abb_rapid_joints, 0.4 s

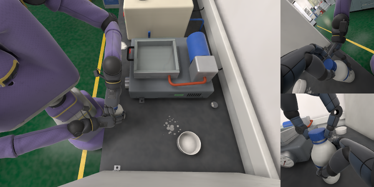R joints 49 -6 -99 53 -144 3 -96, 392 214 86, -31 72 -62, 91 41 1, 61, tips 17 2 106, 26 79 107, 7 79 107. L joints 13 45 -27 118 54 -65 -13, 391 218 172, 1 0 -100, -63 78 0, 32, tips 17 -16 106, 26 -64 107, 7 -64 107. Torso joints 481. Camera 645 173 754, -32 28 -90, 70 71 -3
T_ROB_R: MoveAbsJ [49.3,-6.1,-99.0,53.3,-143.7,3.5,-96.4], vmax, fine, tool0;
T_ROB_R: g_MoveTo 61.2;
T_ROB_R: Set_thumb [16.9,2.4,106.0];
T_ROB_R: Set_index [26.3,79.2,106.6];
T_ROB_R: Set_middle [7.2,79.2,106.6];
T_ROB_L: MoveAbsJ [12.9,44.9,-27.1,117.7,53.6,-64.8,-13.4], vmax, fine, tool0;
T_ROB_L: g_MoveTo 31.9;
T_ROB_L: Set_thumb [16.6,-16.1,105.9];
T_ROB_L: Set_index [26.3,-63.6,107.2];
T_ROB_L: Set_middle [7.2,-63.6,107.2];
Set_torso [480.8];

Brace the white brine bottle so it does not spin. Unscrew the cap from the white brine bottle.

T_ROB_R: g_MoveTo 46.4;
T_ROB_R: Set_thumb [18.7,31.8,103.7];
T_ROB_R: Set_index [26.3,58.6,103.7];
T_ROB_R: Set_middle [7.2,67.6,105.8];
T_ROB_L: MoveAbsJ [10.8,43.8,-25.9,119.8,47.5,-65.4,-5.7], vmax, fine, tool0;
T_ROB_L: g_MoveTo 14.4;
T_ROB_L: Set_thumb [19.7,-42.4,97.6];
T_ROB_L: Set_index [26.3,-47.5,99.9];
T_ROB_L: Set_middle [7.2,-56.5,103.9];
